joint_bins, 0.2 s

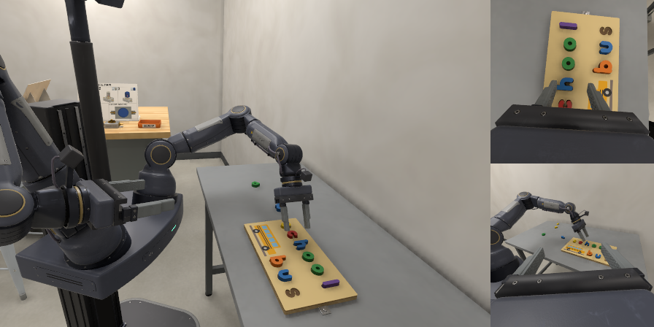R joints 25 -16 -22 131 56 86 50, 295 -225 293, 51 84 -17, 86 -52 4, 110. L joints 30 58 61 87 121 -52 -20, 586 81 83, 25 -44 -86, -87 -50 0, 58. Torso joints 505. Base. Camera 581 -654 558, -21 91 -36, 97 24 5

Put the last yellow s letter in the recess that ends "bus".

128 128 128 128 128 128 128 255 137 115 122 137 124 139 153 135 128 128 128 128
